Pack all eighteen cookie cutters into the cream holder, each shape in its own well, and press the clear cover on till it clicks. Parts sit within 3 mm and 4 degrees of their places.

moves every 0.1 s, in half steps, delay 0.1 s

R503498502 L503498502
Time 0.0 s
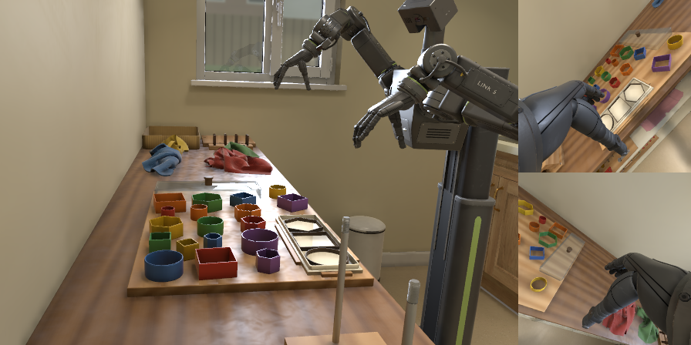C513 R525508599500600500400500502081t513490603i518589604m503590605r489590602l476588586e580452668 L567534488500600500600500497081t513510603i518411604m503410605r489410602l476412586e656524477

B501503501
B504510504
B508520507
R499502495 L499502495 B511530511
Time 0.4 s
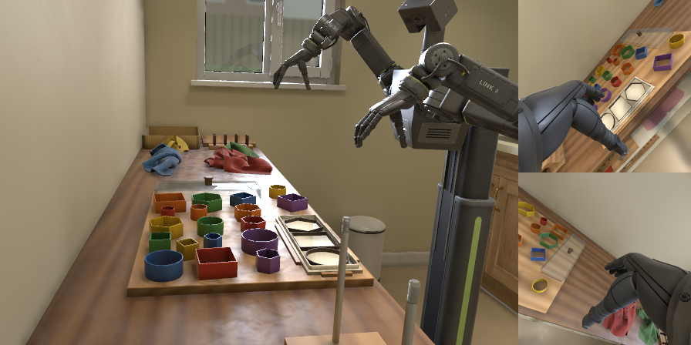C513 R525508596500600500400500502081t513490603i518589604m503590605r489590602l476588586e579452665 L567533485500600500600500498081t513510603i518411604m503410605r489410602l476412586e656524475

B514539514
B517546517
B519552519
B520556521
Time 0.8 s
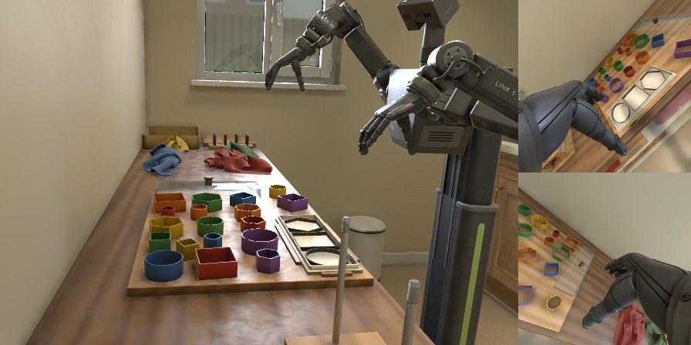C513 R518509572500600500400500497081t513490603i518589604m503590605r489590602l476588586e570452647 L565534463500600500600500503081t513510603i518411604m503410605r489410602l476412586e654524460

B521558521
B521559521
B520558521
B519554520
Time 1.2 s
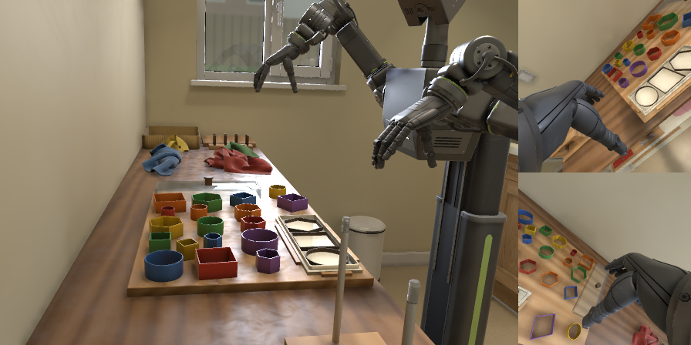C513 R510509539500600500400500491081t513490603i518589604m503590605r489590602l476588586e558452617 L565534433500600500600500509081t513510603i518411604m503410605r489410602l476412586e654524436

B518549518
B516542516
B513534513
B510526509
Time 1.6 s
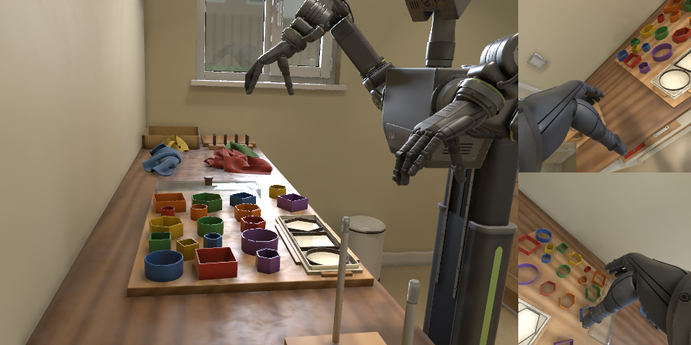C513 R506509511500600500401500485081t513490603i518589604m503590605r489590602l476588586e549452591 L566534408500600500599500514081t513510603i518411604m503410605r489410602l476412586e655524415

B506516506
hold
hold
hold
